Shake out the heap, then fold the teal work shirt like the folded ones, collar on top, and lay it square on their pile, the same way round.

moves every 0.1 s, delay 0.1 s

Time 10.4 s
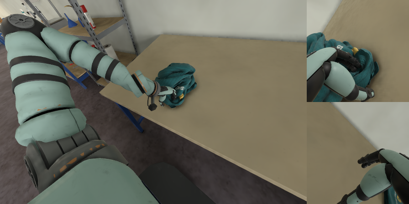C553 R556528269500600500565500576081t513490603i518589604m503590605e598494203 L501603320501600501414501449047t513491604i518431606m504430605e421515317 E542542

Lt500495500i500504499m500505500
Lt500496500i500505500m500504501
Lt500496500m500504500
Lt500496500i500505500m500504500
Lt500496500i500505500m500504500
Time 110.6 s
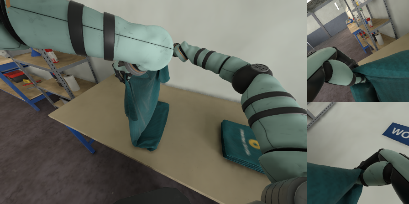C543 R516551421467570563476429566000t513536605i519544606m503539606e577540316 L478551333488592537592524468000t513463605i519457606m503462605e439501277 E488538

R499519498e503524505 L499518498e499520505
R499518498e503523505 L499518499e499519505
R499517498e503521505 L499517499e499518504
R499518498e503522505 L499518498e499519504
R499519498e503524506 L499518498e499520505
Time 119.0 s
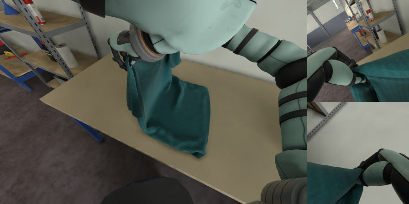C552 R528540396467570564477429566000t513536605i519544606m503539606e598535299 L488540308488592538591525468000t513463605i519457606m503462605e448486259 E488538

R507497493 L508498494 B506509500
R508498495 L509499495 B506509500
R508498495 L508498495 B506508500
R509498494 L509498494 B506508500
R510498494 L509499494 B506508499
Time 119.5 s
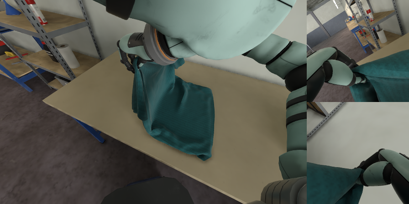C552 R533539394467570564476428566000t513536605i519544606m503539606e603535296 L494539306488592538591525468000t513463605i519457606m503462605e453485258 E488538

R508498494 L508498494 B505508499
R507498495 L507498495 B505508500
R506498495 L506498495 B505507500
R505498496 L505499495 B505506500
R506498496 L506499496 B504506500
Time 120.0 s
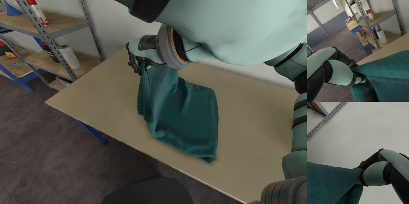C552 R538539392467570564476429566000t513536605i519544606m503539606e607534294 L498539304488592538591525468000t513463605i519457606m503462605e458485257 E488538

R505498496 L506498497 B503505500
R503498496 L504498496 B503504500
R503498496i495472484 L502498496 B503504500
R502498497 L501499497
L500499498 B501501500
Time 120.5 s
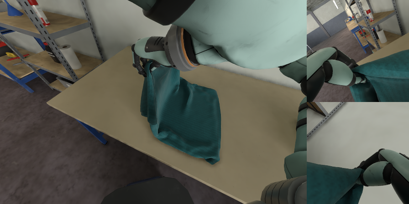C552 R540539391467570564477428566000t513536605i519544606m503539606e608534292 L500539303488592538591525468000t513463605i519457606m503462605e460485256 E488538

R500498498 L501498498
R501498498 L501498498
R501498498 L501498498 B500501500
R501498497 L501498497 B501503500
R501498497 L501499497 B502503500
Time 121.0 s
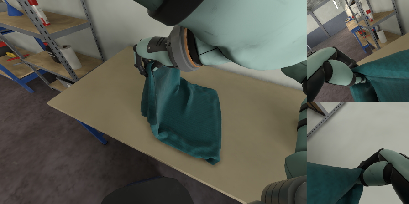C552 R541539391467570564477429566000t513536605i519544606m503539606e608534291 L501539303488592538591525468000t512463605i519457606m503462605e460485256 E488538

R501498497 L501499497 B503503500
R503499497 L503498497 B503504500
R504499497 L504498497 B503504500
R504498496 L504498496 B503504500
R503497496 L504498496 B502504500
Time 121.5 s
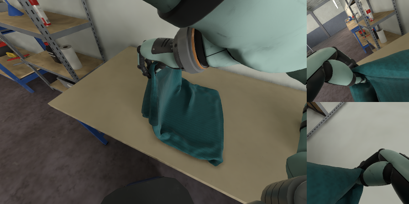C552 R543540390467570564476429566000t513536605i519544606m503539606e610533290 L503539302488592538591525468000t512463605i519457606m503462605e463485255 E488538

R502498496 L502499497 B502503500
R503498496 L502499497 B502503500
L502498498 B502503500
R501498498 L501498498
hold
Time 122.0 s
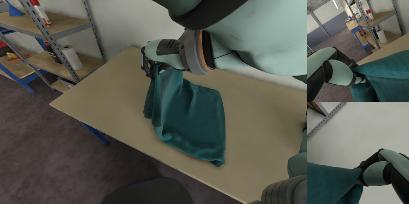C552 R545540389467570564476429566000t513536605i519544606m503539606e611533289 L505539301488592538591525468000t512463605i519457606m503462605e464485255 E488538

hold
hold
hold
hold
hold
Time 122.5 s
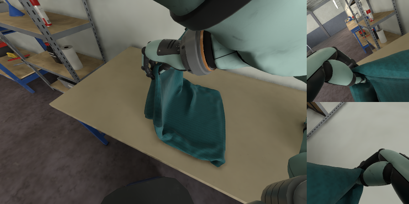C552 R545540389467570564476429566000t513536605i519544606m503539606e611533289 L505540301488592538591525468000t512463605i519457606m503462605e464485255 E488538

hold
hold
hold
hold
Le498506508
Le495511515
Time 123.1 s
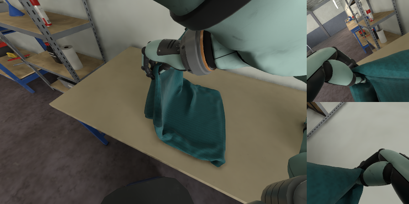C552 R545539389467570564476429566000t513536605i519544606m503539606e612533289 L505539301488592538591525468000t513463605i519457606m503462605e464485255 E488538

Le494513517
R499500499 L499500499e496512515
R499504499500499499500 L499504499500500501500e500508509
R498508499500498499500 L498510499499500501500e503506506
R497514499500497498500 L497515499498500502500e503508507
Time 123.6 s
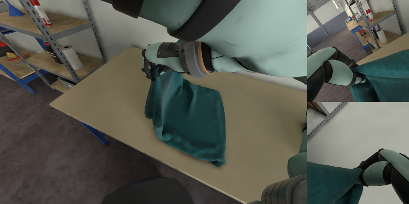C552 R545541389467570563475429566000t513536605i519544606m503539606e612534289 L505541301488592537591525467000t512463605i519457606m503462605e462489261 E488538

R496519500499497497500 L496519500497499503500e503512510
R494521502499497497500 L495521501497499503500
R493523502499496497500 L494522502497499503500
R493523502499495497500 L493523502497500503500
R492522502500496497500 L493523501497500503500
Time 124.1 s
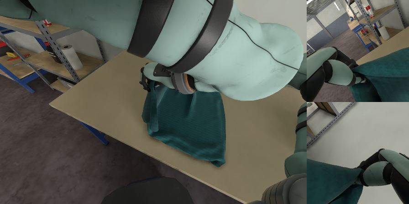C552 R542553390466573560467431565000t513536605i519544606m503540606e610537290 L503553302482593532590529467000t512463605i519457606m503462605e464494265 E488538

R491522502500496497500 L492523502497499503500
R491523502499496498500 L491523503497499503500
R490522503500497499500 L490522503498499503500
R488522504500498499500 L489521503500500504500
R487521504500498500500 L489521503500500504500
